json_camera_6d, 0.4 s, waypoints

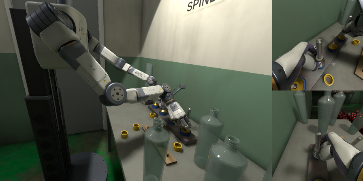R 274 185 663, 52 81 25, -1 30 -95, 18, tips 15 30 123, 23 61 125, 7 66 126, -10 43 56, -22 42 51. L 198 119 872, -14 95 -28, -98 -9 17, 19, tips 16 -28 124, 25 -62 125, 6 -62 124, -10 -42 56, -22 -41 51. Base. Camera 1166, 4 -95 -30
{"right": {"position": [0.274, 0.185, 0.663], "rotation": [0.852, -0.496, -0.168, -0.013, 0.301, -0.953], "gripper": 0.018, "thumb": [0.015, 0.030, 0.123], "index": [0.023, 0.061, 0.125], "middle": [0.007, 0.066, 0.126], "ring": [-0.010, 0.043, 0.056], "little": [-0.022, 0.042, 0.051]}, "left": {"position": [0.198, 0.119, 0.872], "rotation": [-0.134, -0.294, -0.946, -0.982, -0.092, 0.168], "gripper": 0.019, "thumb": [0.016, -0.028, 0.124], "index": [0.025, -0.062, 0.125], "middle": [0.006, -0.062, 0.124], "ring": [-0.010, -0.042, 0.056], "little": [-0.022, -0.041, 0.051]}, "base": [0.000, 0.000, 0.000]}

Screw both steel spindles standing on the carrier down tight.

{"right": {"position": [0.272, 0.183, 0.664], "rotation": [0.851, -0.489, -0.192, -0.046, 0.295, -0.954], "gripper": 0.000, "thumb": [0.022, 0.052, 0.116], "index": [0.021, 0.049, 0.121], "middle": [0.006, 0.048, 0.118], "ring": [-0.010, 0.042, 0.056], "little": [-0.021, 0.041, 0.051]}, "left": {"position": [0.195, 0.118, 0.874], "rotation": [-0.150, -0.302, -0.942, -0.976, -0.107, 0.189], "gripper": 0.004, "thumb": [0.016, -0.052, 0.116], "index": [0.022, -0.049, 0.121], "middle": [0.006, -0.050, 0.120], "ring": [-0.010, -0.044, 0.055], "little": [-0.021, -0.041, 0.051]}, "base": [0.000, 0.000, 0.000]}
